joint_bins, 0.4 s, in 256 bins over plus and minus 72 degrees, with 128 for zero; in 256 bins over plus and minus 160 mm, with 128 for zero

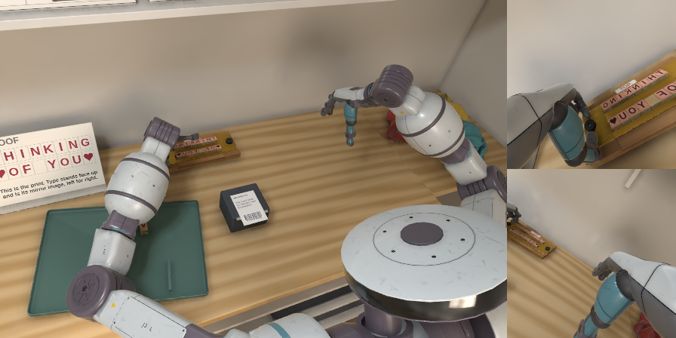R joints 107 55 -40 117 -116 101 -135, 720 -282 246, 0 0 -100, 100 0 0, 119, tips 21 -14 152, 30 130 154, 6 130 155. L joints 99 36 -51 85 41 -75 38, 952 216 28, 6 -2 -100, -100 -2 -6, 19, tips 24 -30 133, 25 -86 135, 8 -55 93. Torso joints 278. Base. Camera -13 418 1018, 60 -35 -72, -39 -91 12

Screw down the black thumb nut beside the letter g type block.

128 128 128 128 128 128 128 255 128 128 128 128 128 128 128 128 128 132 118 123 124 105 96 175 42 128 128 128 128 128 128 128 128 128 128 128 128 128
